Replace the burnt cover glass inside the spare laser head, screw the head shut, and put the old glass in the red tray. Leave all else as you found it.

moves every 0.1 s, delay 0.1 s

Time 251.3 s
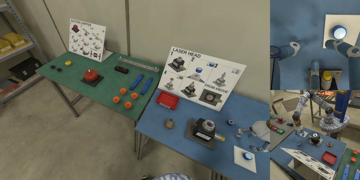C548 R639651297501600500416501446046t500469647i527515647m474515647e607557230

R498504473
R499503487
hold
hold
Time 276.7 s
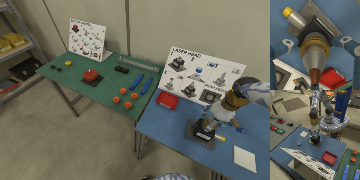C548 R593636316500600500402501518071t500456647i538522646m462521646e580541243

R500500500500443500500
R500500500500444500500
R500500500500444500500
R500500499500445500500
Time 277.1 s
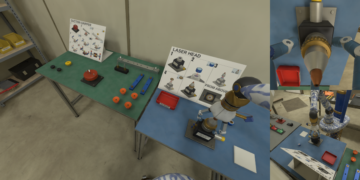C548 R593636316500600500421500438071t500456647i538522646m462521646e588544241

R500500500500453500500
R500500500500464500500e521513496
R500500500500480500500
R501500500500493501500
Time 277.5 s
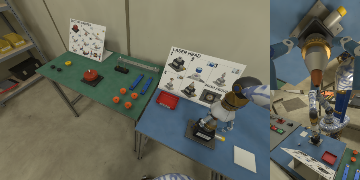C548 R593636316501600500480500402071t500456647i538522646m462521646e596549239

hold
hold
R500500499t500503500i498499500m502499500
R499500498501501500500t500509500i493496500m507496500
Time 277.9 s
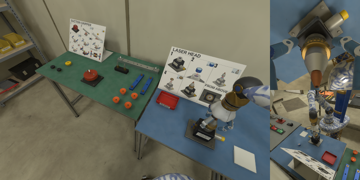C548 R593636316500600500486500401071t500456647i538522646m462521646e598551239

Rt500512500i490494500m510494500
R500500499500501500500t500501500i499499500m501500500
Rt500508498i490494498m510494498
R500500500500503500500t500518493i478487491m522488491
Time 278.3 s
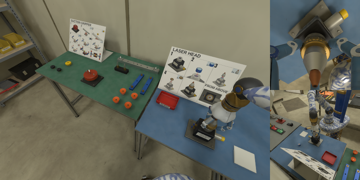C548 R593637315500600500485500401058t500464647i533519647m468518646e597550238

R500499500500515500500t500529488i465480482m534481482
R500499500500528500500t500528488i466480481m533481481
R500499500500542499500m532481483
R500499500499552500500
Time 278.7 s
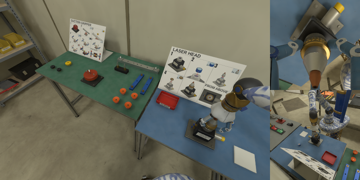C548 R593637315500600500457500410052t500467646i530517646m472517645e595548239

R500499500499556500500
R500499499500556500500t500527489i466481482m531481483
R500499499500556500500
R500499499500557500500
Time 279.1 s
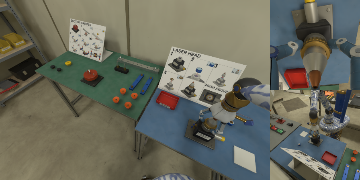C548 R593637315500600500404500471051t500467646i530517646m472517646e586543241

R500498499499557500500
R499499499499556500500
R499499500500556500500
R499498500500557500500
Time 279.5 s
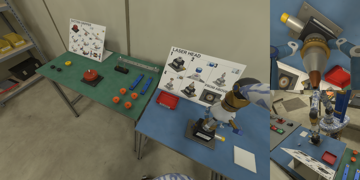C548 R593637315500600500415500552051t500467646i530518646m471516646e578541243

R499499500500556501500
R499499500500556501500
R499498500499557500500
R499499500499556500500e495499502
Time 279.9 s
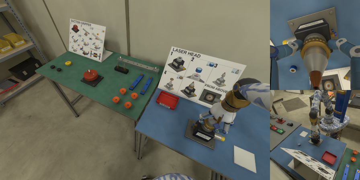C548 R593637315500600500482500598051t500467646i530518646m471516646e573539245

R499499500500556500500
R499498500500556500500
R499498500500557500500
R499499500500557500500
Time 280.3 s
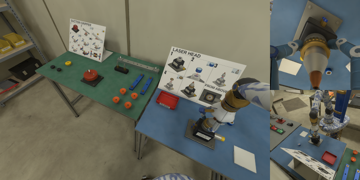C548 R593637315500600500561500579051t500467646i530518646m471516646e570539246

R500499500500556500500
R500498500500556500500
R500498500500556500500
R500498500500557500500
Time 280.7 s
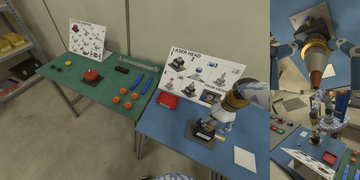C548 R593637315500600500600500507051t500467646i530518646m471516646e568538247

R500498500500557500500
R500498500500556500500
R500498500500556500500
R500498500500557499500
